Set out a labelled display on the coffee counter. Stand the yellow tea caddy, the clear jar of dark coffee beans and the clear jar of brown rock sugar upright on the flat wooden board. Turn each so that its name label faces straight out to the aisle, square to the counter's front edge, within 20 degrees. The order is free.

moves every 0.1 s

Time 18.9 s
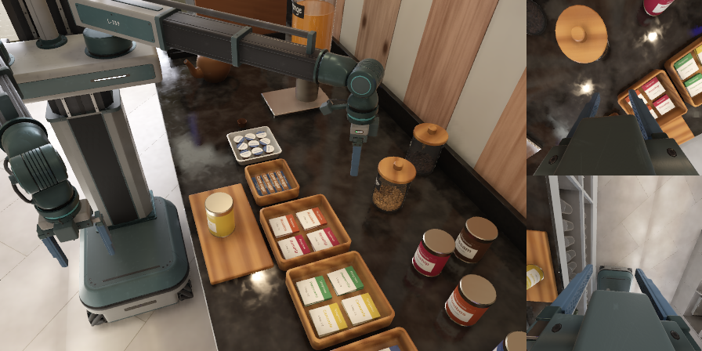C544 R414667363500600500405500468080e399604383 L566667435507600498475500403054e535604446

L558497515499505498500
L552497513499505498500
L545497512500504498500
L532497509500503499500
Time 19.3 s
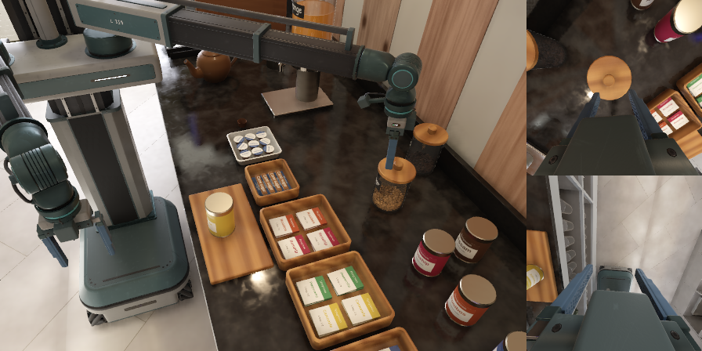C544 R414667363500600500405500468080e399604383 L588667440509600497469500405054e557604451

L521497505500502499500
L511497503500501499500
L504497502
hold
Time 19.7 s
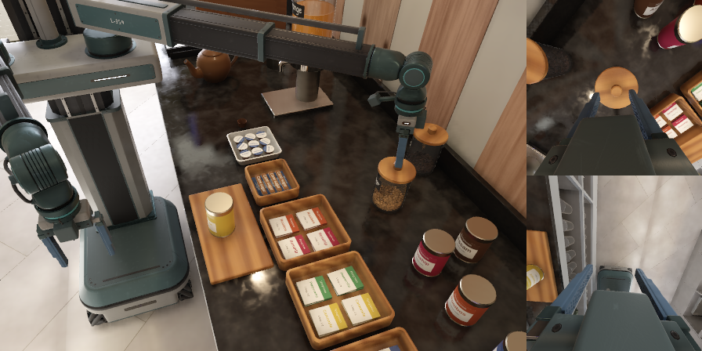C544 R414667363500600500405500468080e399604383 L592667441509599497467500406054e563604452

L499497501
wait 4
L498497500
hold
hold
hold
R498500501 L498500501
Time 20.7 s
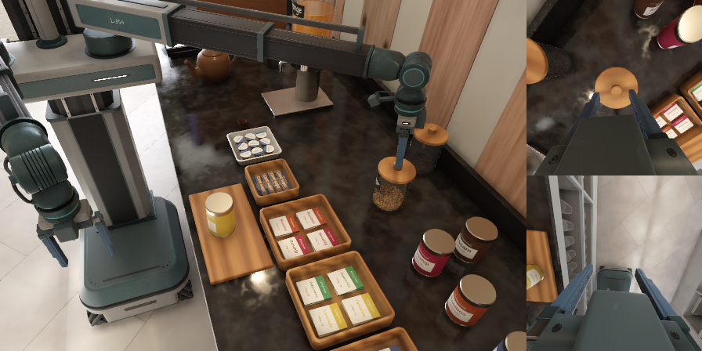C544 R414667363500600500405500468080e399604383 L592667441510599497467500406054e563604452

R498507500e500508500 L498506501e500508500
R499513500e500515499 L499512500e500515500
R499515500e501517500 L499514500e501517500
R499511501e500513500 L499511501e500513500
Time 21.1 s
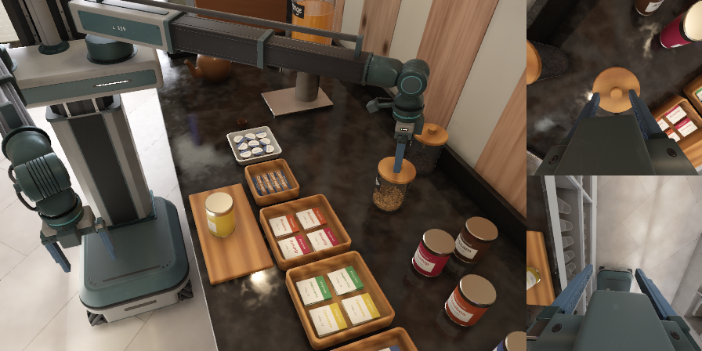C544 R414673363500600500405500468080e399610383 L592673441510599497467500406054e563610452

L499503501
hold
hold
hold
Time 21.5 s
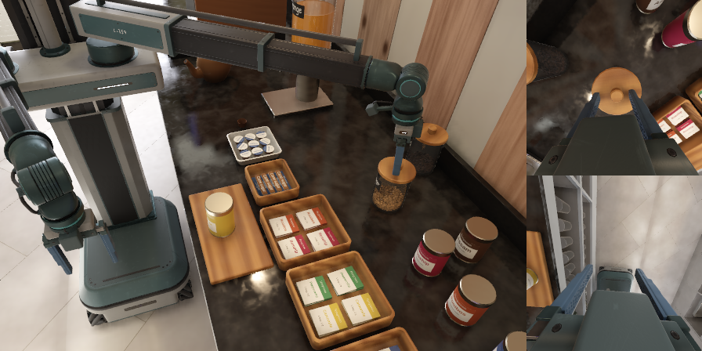C544 R414674363500600500405500468080e399611383 L592674441510599497467500406054e563611452

L499497497500501499460
L499497495500501499460
L499497497500501500460
hold
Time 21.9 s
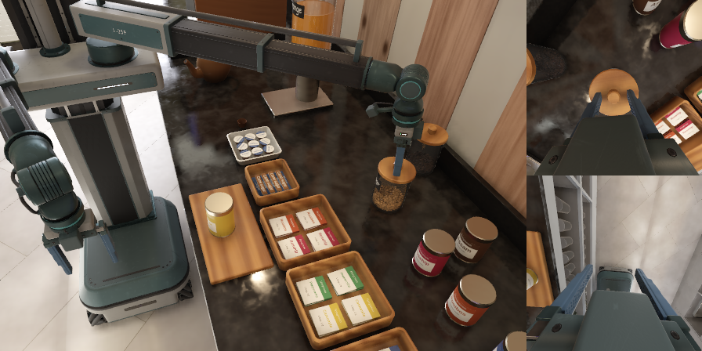C544 R414674363500600500405500468080e399611383 L592674439510599497466500406040e563611451

L499497501499500500460
hold
hold
L498497500
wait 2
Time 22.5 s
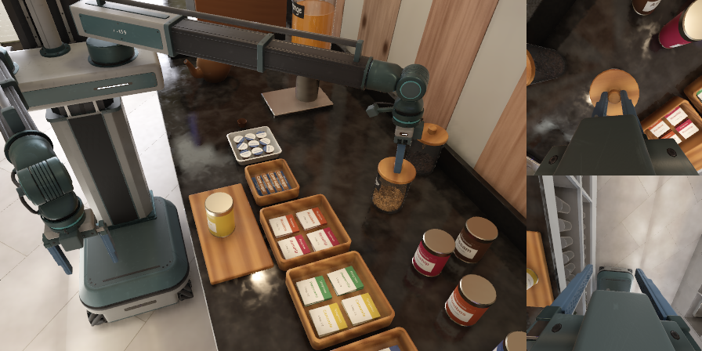C544 R414674363500600500405500468080e399611383 L592674439510599496466500406023e563611451

hold
R498496501 L499495501
R499490501e500492500 L499489501e501492499
R499481501e501484500 L499480501e500484499
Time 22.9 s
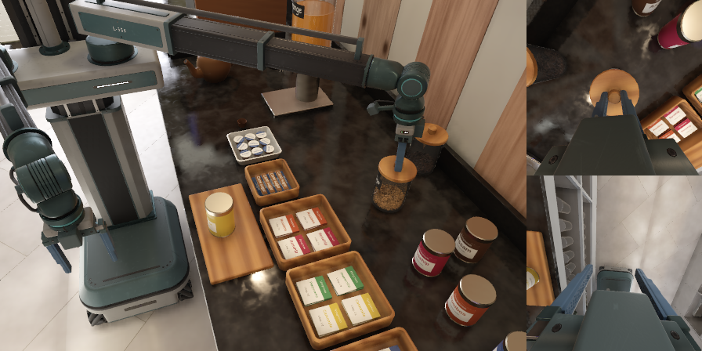C544 R414672363500600500405500468080e399610383 L593672439510599496466500406023e563610451

R498474501e501479500 L498472501e499479499
R498470501e500478500 L498468501e499478499
R498471500e501478499 L498468501e499478499
R499473500e501478499 L499471500e501478499
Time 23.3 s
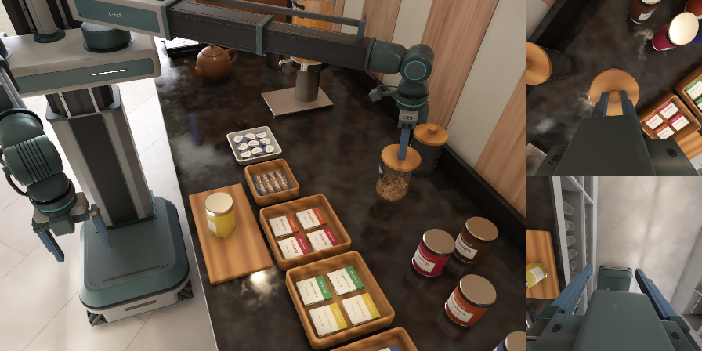C544 R414662363500600500405500468080e399600383 L592661440511599496466500406023e562600451

R499479501e501481500 L499477500e502481498
hold
hold
hold
